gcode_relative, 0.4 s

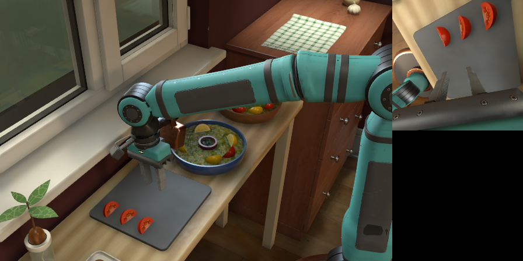R 528 261 87, -16 0 -99, 98 7 -16, 38. Camera -127 819 885, 54 -59 -60, -73 -68 0

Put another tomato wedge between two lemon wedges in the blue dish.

G91 G1 X-20.3 Y53.0 Z-24.5 A-1.2 B0.3 C6.6 S37.7
